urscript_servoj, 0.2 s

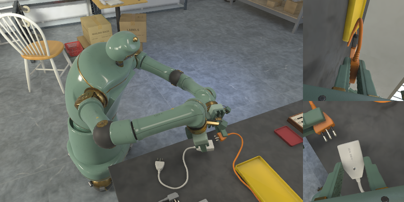R joints -32 134 79 77 -100 101 -20, 718 -279 66, 24 24 -94, 36 -92 -15, 37. L joints 107 -6 -60 57 -118 34 -107, 790 -204 61, 50 -85 -20, 13 -15 98, 13. Torso joints 13. Camera 715 -863 741, -25 72 -64, 94 33 0
servoj([-0.5635, 2.3382, 1.3850, 1.3357, -1.7475, 1.7650, -0.3540]) # right
rq_move(169) # right
servoj([1.8722, -0.1055, -1.0417, 0.9883, -2.0591, 0.5949, -1.8670]) # left
rq_move(225) # left
set_torso([0.013])

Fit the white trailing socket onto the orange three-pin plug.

servoj([-0.5825, 2.3605, 1.3858, 1.2751, -1.6786, 1.7795, -0.5465]) # right
rq_move(254) # right
servoj([1.8683, -0.1071, -1.0412, 0.9831, -2.0532, 0.5918, -1.8740]) # left
rq_move(255) # left
set_torso([0.014])
